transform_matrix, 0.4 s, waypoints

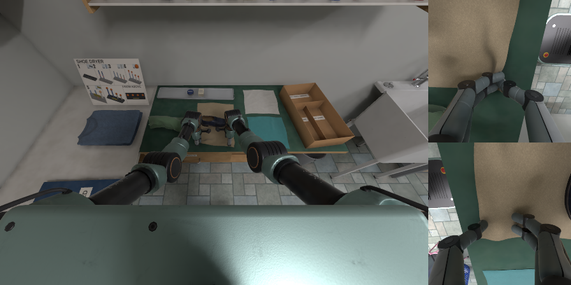R 584 -90 18, 2 0 -100, 100 0 2, 40, tips 0 -29 146, 12 28 147, -12 28 147. L 572 101 19, 2 0 -100, -100 0 -2, 0, tips 0 2 143, 12 0 143, -12 -10 146. Base. Head 0 60. Camera 122 0 801, 49 0 -87, 0 -100 0
right matrix: -0.002 1.000 0.024 0.584 1.000 0.002 0.005 -0.090 0.005 0.024 -1.000 0.018; gripper: 0.040; thumb: 0.000 -0.029 0.146; index: 0.012 0.028 0.147; middle: -0.012 0.028 0.147
left matrix: -0.004 -1.000 0.020 0.572 -1.000 0.004 -0.001 0.101 0.001 -0.020 -1.000 0.019; gripper: 0.000; thumb: 0.000 0.002 0.143; index: 0.012 0.000 0.143; middle: -0.012 -0.010 0.146
base: 0.000 0.000 0.000
head: 0.000 1.052

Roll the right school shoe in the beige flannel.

right matrix: -0.002 1.000 0.024 0.584 1.000 0.002 0.005 -0.089 0.005 0.024 -1.000 0.013
left matrix: -0.004 -1.000 0.020 0.572 -1.000 0.004 0.000 0.101 0.000 -0.020 -1.000 0.019; thumb: 0.000 -0.015 0.132; index: 0.012 0.011 0.137; middle: -0.012 0.009 0.137
head: -0.002 1.052
